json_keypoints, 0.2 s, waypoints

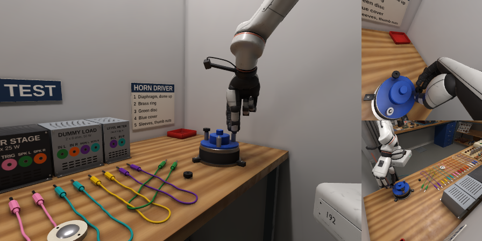R 260 -450 917, 0 0 -100, -16 -99 0, 22, tips 22 44 177, 34 86 178, 8 87 178, -14 61 80, -31 59 72. Base. Camera 422 260 1038, 4 -99 -14, -100 -4 0
{"arm": {"points": [260.4, -451.0, 1037.1, 263.8, -429.9, 917.2, 257.1, -470.9, 917.0], "thumb": [21.8, 43.8, 177.2], "index": [34.1, 86.3, 178.1], "middle": [8.2, 86.9, 178.3], "ring": [-14.1, 60.9, 79.7], "little": [-31.0, 59.1, 72.4]}, "base": [0.0, 0.0, 0.000]}

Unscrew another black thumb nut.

{"arm": {"points": [261.2, -452.7, 1036.6, 279.9, -433.7, 916.7, 242.1, -470.2, 916.5], "thumb": [21.6, 39.8, 177.2], "index": [34.0, 92.9, 178.1], "middle": [8.2, 92.6, 178.2], "ring": [-14.0, 57.6, 87.9], "little": [-30.2, 56.1, 80.0]}, "base": [0.0, 0.1, 0.000]}
